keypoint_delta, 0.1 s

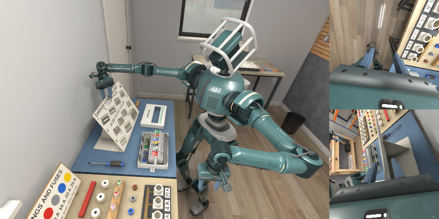R -319 592 929, 29 65 -71, -87 49 9, 40. L 219 654 396, 1 100 0, -100 1 2, 54. Base. Camera 847, 4 58 81, 100 -6 0

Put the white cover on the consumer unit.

R499496500514492499486508502 L500500500 B500500500
